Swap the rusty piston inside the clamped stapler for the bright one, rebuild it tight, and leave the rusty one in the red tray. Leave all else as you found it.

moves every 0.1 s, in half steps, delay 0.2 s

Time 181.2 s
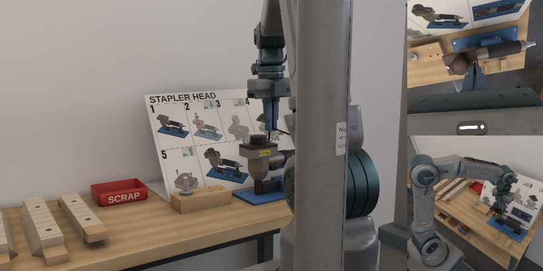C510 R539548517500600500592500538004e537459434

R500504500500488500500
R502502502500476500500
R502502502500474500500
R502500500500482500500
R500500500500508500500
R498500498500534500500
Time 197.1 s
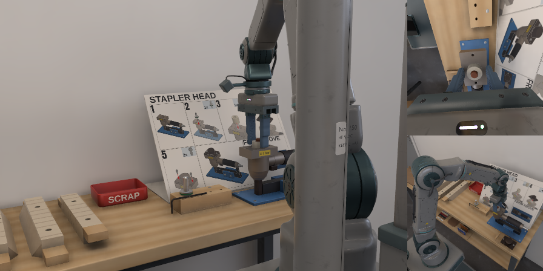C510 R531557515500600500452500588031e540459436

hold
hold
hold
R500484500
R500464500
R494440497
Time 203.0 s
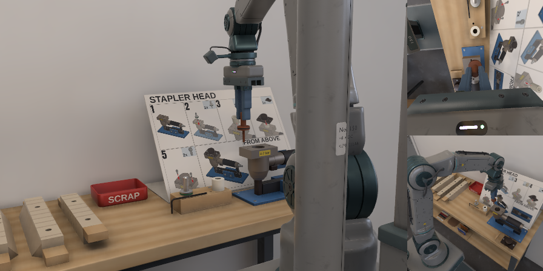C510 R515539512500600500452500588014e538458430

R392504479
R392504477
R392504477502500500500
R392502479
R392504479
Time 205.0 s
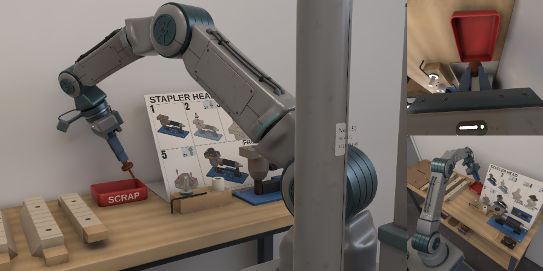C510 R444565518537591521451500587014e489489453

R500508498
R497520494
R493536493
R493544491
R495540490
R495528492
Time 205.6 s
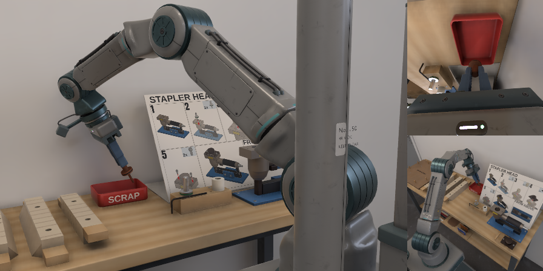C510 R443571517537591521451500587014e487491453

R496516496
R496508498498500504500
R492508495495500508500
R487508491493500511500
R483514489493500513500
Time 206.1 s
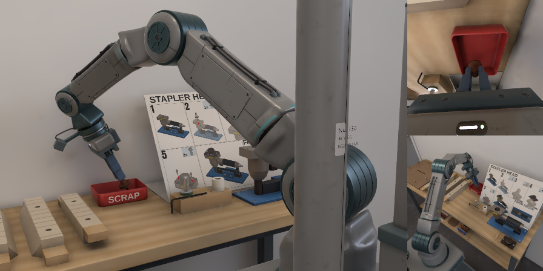C510 R441577515535592520451500587014e487492454

R481518490491500515500
R483518489489500517500
R483520491489500517500e518498519
R483524489491500517500e518498519
R487526491491500517500
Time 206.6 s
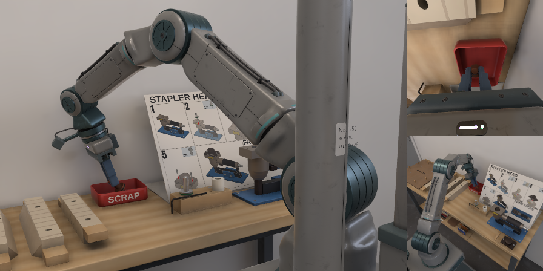C510 R437581512523597512451500587014e490492457

R489522493489500517500
R492514495489500517500
R494512497491500517500
R496512496493500515500
R498510498493500511500
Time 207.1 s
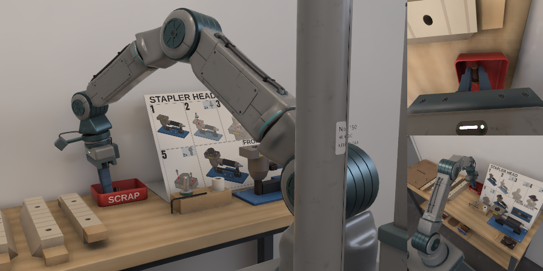C510 R433586511507600504451500587014e494491461

R500508500495500507500
hold
hold
hold
R500502500500500500513
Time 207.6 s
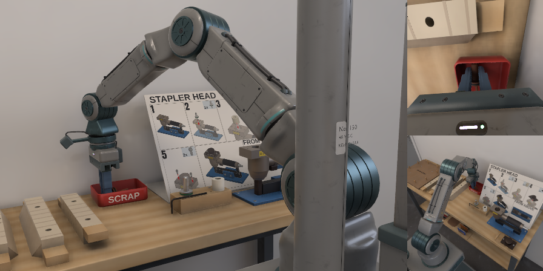C510 R433588510500600500451500587013e497491463

hold
hold
hold
R500490500
R500474500
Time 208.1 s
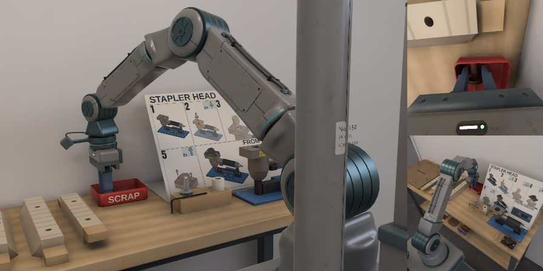C510 R433588510500600500451500587026e497491463

R500448500
R500418500
R513408493
R539414485
R566440474
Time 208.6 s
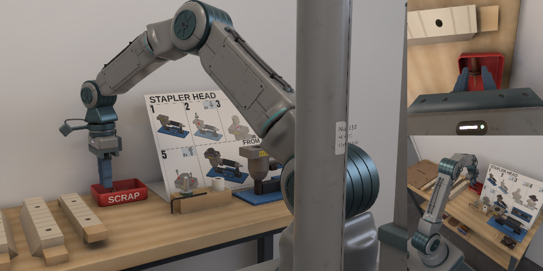C510 R433575510500600500451500587026e500485459

R587470466
R599492463
R605498465e571450460
R606502471
R606504477
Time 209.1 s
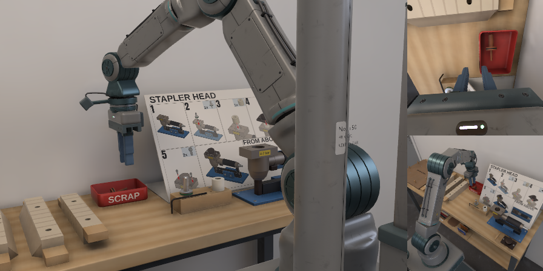C510 R454564502500600501451499587026e517469447

R605506479
R601508481
R575516485498500500500
R537526493
R510526499
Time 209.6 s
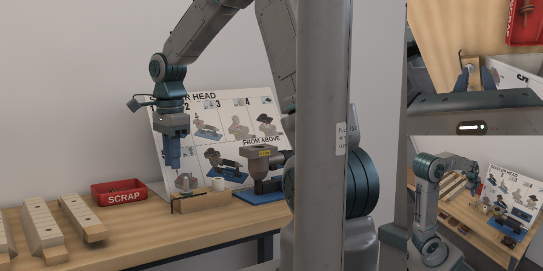C510 R482566496500600501451499587026e530461437

hold
R500502500
hold
hold
R502512502
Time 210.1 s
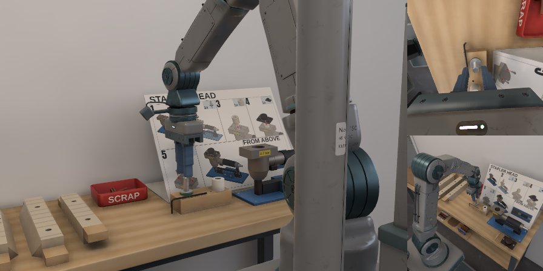C510 R484570495500600500451500587026e530461438

R502524504
R500528502
R500524500
R500514500
R500506500
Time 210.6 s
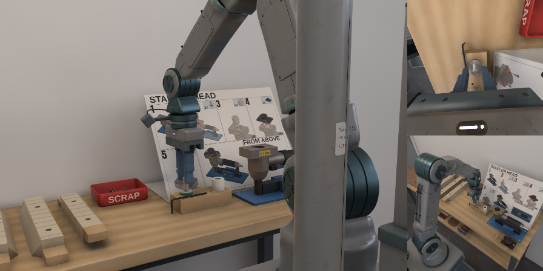C510 R485575496500600500451500587026e528463441

hold
R500500500500500500482
hold
hold
hold
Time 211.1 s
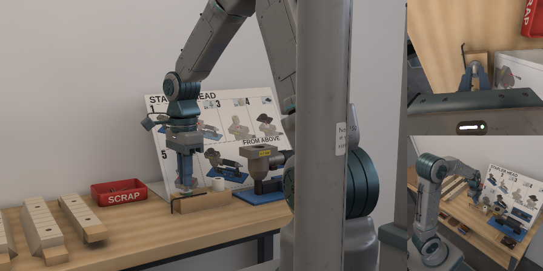C510 R484576496500600500451500587013e528463441

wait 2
R502482500
R502460500
R508432503
R517410509
R533402513
R550404520
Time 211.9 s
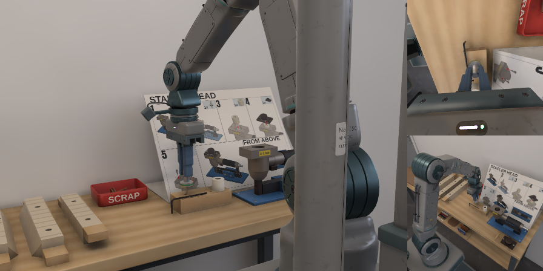C510 R486565496500600500451500587013e532460434

R565414526
R575428531
R586452537
R596472542
R600488543
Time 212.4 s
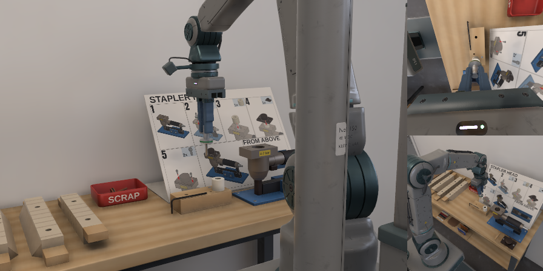C510 R502542503500600500451500587013e538457426

R600498541
R585514535
R567526528
R537534515
R512534505
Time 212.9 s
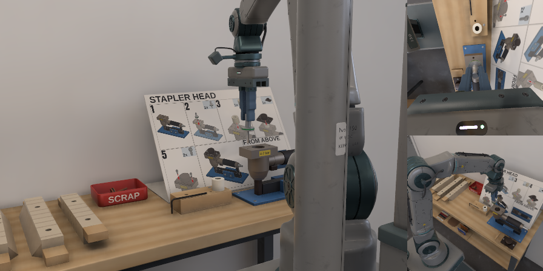C510 R529543514500600500451500587013e542458430

R500520500
R498508500
hold
hold
hold
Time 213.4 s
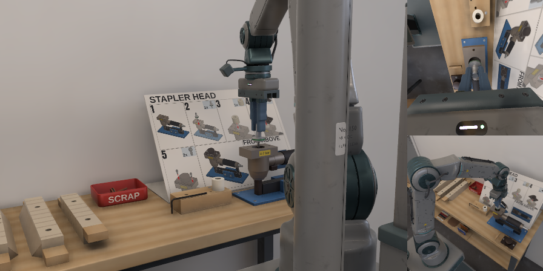C510 R531548515500600500451500587013e542458432

hold
R500500498
R500502498
R500506500
R500508500
R500508500
R500508500
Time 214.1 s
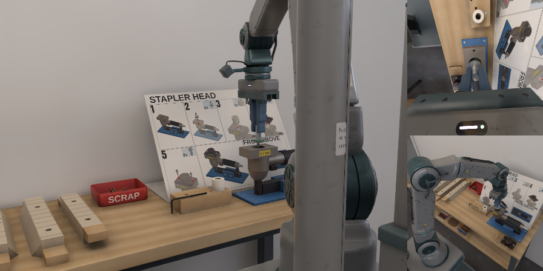C510 R531549514500600500451500587013e542458433

R500510500
R500510500
R500510500
R500510500
R500508500
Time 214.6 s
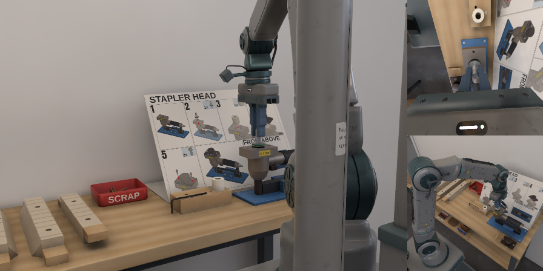C510 R530551515500600500451500587013e542459434

R500506500
hold
hold
hold
R500506500
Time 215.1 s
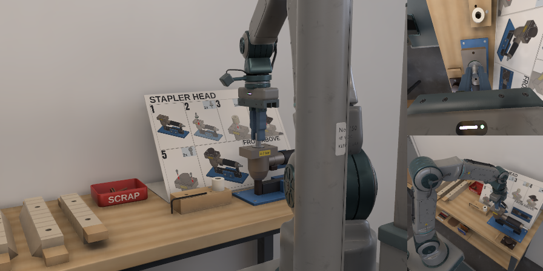C510 R530553515500600500451500587013e542459434

R500514500
R500516500
R500516500500500500515
R500510498
hold
hold
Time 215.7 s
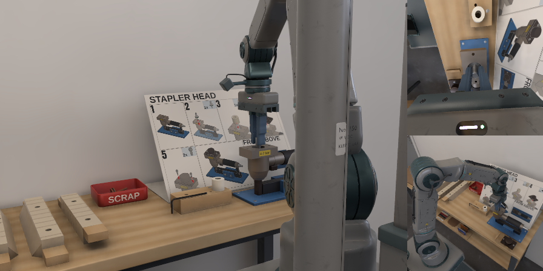C510 R530557515500600500451500587028e542459436

R500498500
R500486502
R498472500500500500518
R483460493
R463456485
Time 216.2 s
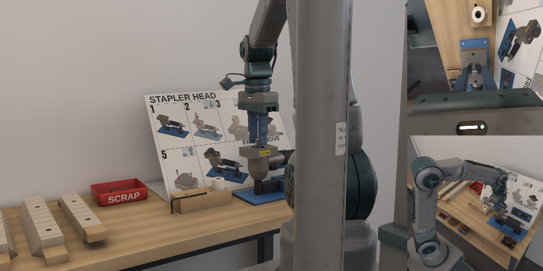C510 R530554514500600500451500587045e542459434

R438472475
R417494467
R413512468
R421526469
R444548479e492506519
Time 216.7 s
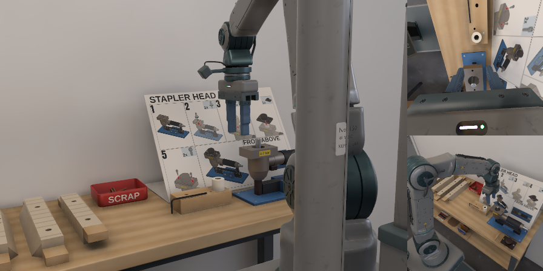C510 R513549508500600500451500587046e539458430

R469568489
R488578497
R496576496
R500558498
R502538500
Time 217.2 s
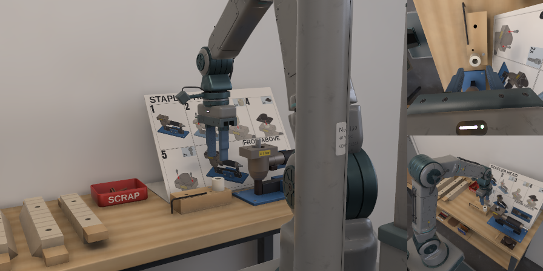C510 R504566505500600500451500587046e536460437

R500518502
R500506500
hold
hold
R500512500
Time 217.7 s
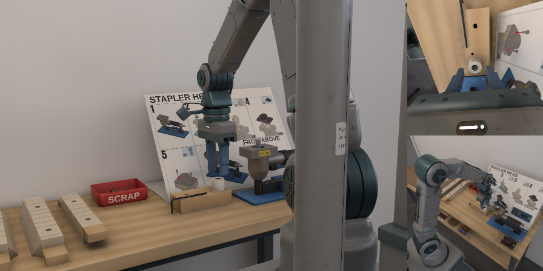C510 R504572505500600500451500587046e535461440

R500524498
R500530498
R498526500
R498516500
R500506500
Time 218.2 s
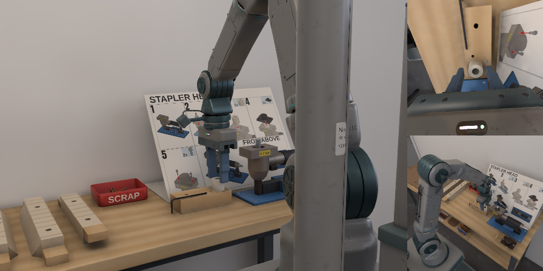C510 R504577504500600500451500587046e534463443

hold
R500500500500500500481
R500500500
hold
hold
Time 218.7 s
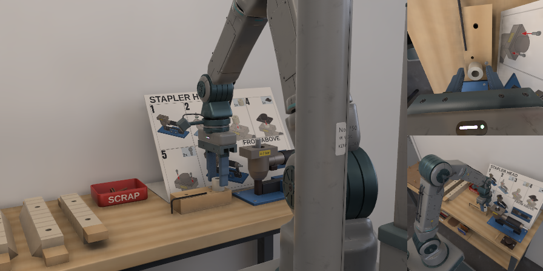C510 R504578504500600500451500587030e534463443

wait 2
R500486500
R500466500
R500440500
R500418500
R502406500
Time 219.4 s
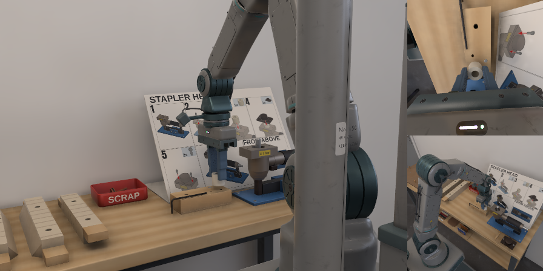C510 R504569504500600500451500587031e535461439

R504402502
R523410510
R546424518
R571454528
R583482535
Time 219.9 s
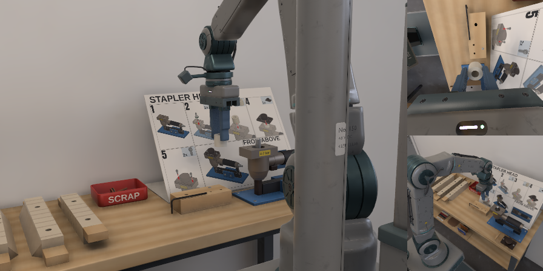C510 R509546506500600500451500587031e539457429

R588498536
R581502531
R554510519
R523518508
R504514504
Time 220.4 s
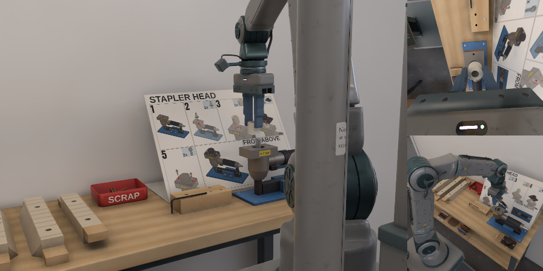C510 R530545514500600500451500587031e542458431

hold
R500500500
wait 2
R500502498
R498502498
R498502498
R498506500
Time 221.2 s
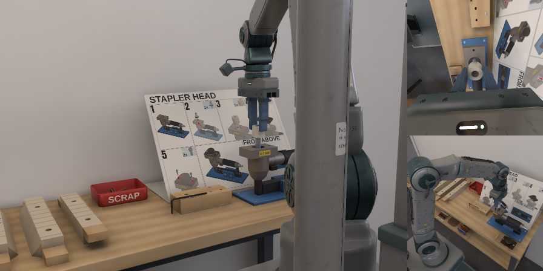C510 R530547514500600500451500587031e542458432

R500508500
R500510500
R500510500
R500510500
R500510500
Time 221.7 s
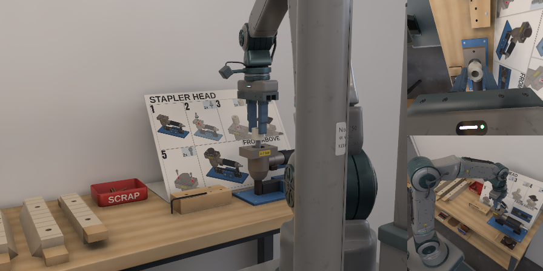C510 R530549514500600500451500587031e542458433

R500510500
R500510500
R500510500
R500508500
R500508500
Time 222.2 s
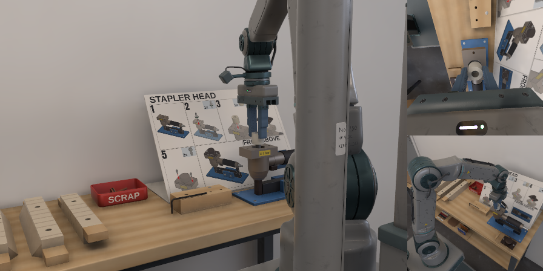C510 R530552514500600500451500587031e542459434

R500510500
R500510500
R500508500
hold
hold
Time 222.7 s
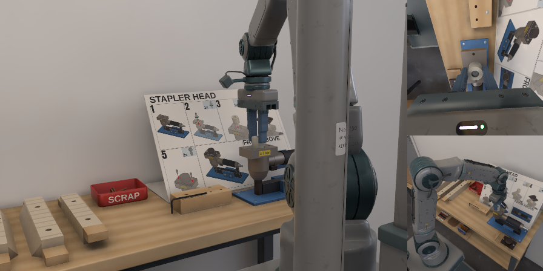C510 R530555514500600500451500587031e542459435

hold
R500506498
R500514500498502500513
hold
R500504500500500500500
hold
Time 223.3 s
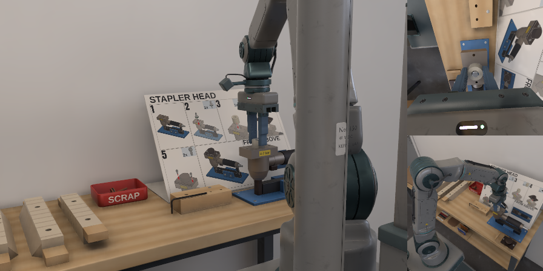C510 R530557514500600499452501588044e542460436

R500498500
R500486502
R504472500500500500524
R519462490
R538462481
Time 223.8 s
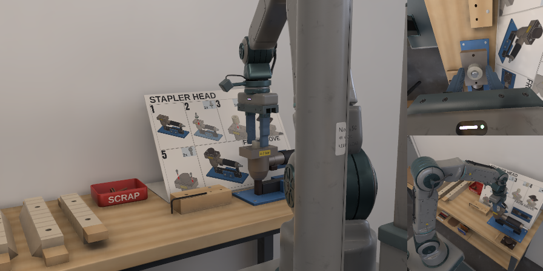C510 R530554514500600500452500588045e542459435

R564476470
R583496463
R591512466
R590522474
R585538490
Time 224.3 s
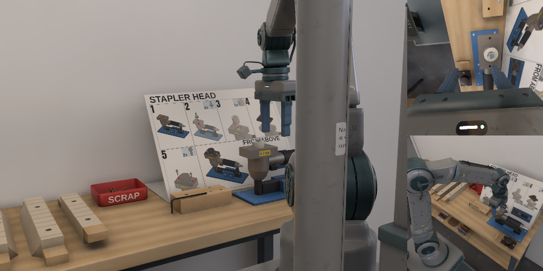C510 R546549507500600500452500587068e546456425

R581552507
R572562524
R563568531500500500500e530522564
R548572526
R534570519
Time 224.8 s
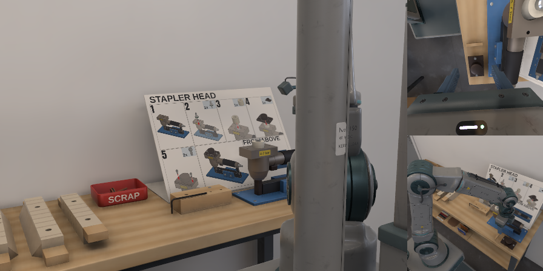C510 R568562508500600500452500587068e551460436

R515556511
R506536503
R502518498
hold
hold
